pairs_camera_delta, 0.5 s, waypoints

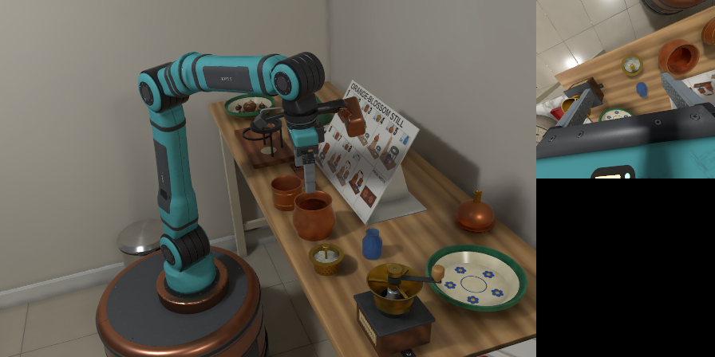R 81 -11 1159, 9 86 50, -13 -49 86, 110. Camera 872, -9 -86 -50

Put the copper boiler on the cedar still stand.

position x=+8 y=+13 z=+180 rotation rx=-1.8 ry=+33.0 rz=-2.3
